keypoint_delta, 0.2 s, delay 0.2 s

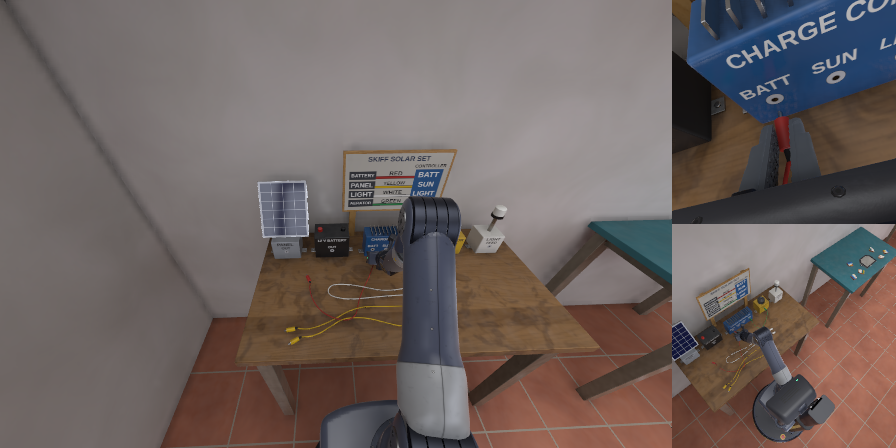R 168 702 663, -9 65 76, 99 10 3, 13. Base. Camera 754, 0 62 78, 100 0 0

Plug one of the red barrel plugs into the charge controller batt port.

R499500499512501500487498499 B500500500
